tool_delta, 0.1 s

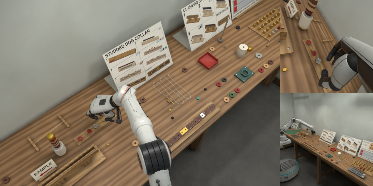R -207 1290 644, -4 100 1, -99 -4 16, 19, tips 24 38 155, 24 95 156, 9 62 105, -14 57 93, -31 56 85. Base. Camera 1361, 0 85 53, 100 0 0

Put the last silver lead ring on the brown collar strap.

R501532516498500495499t500499500i500500500m500500500r500501499l500500500 B500500500
